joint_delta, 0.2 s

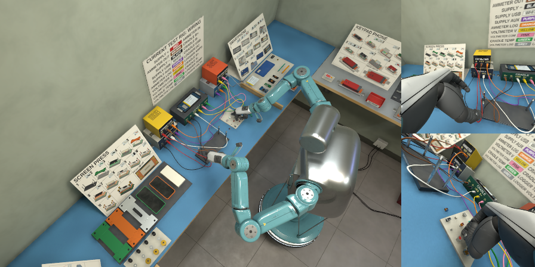R joints 114 58 -115 121 -144 52 -102, 573 -223 23, 17 3 -99, 97 15 17, 0, tips 21 44 80, 17 48 125, 6 43 75. L joints 96 54 -56 119 -116 80 -89, 578 172 227, 19 -54 -82, -95 -33 -1, 32, tips 15 -14 125, 15 -79 125, 6 -43 74. Torso joints 171. Base. Camera 377 802 1474, 22 -49 -85, -92 -40 -1

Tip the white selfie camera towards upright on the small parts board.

R498501499503498502502500t500500500i500500500m500500500 L500500500500500500500501t500500500i500500500m500500500 B500500500
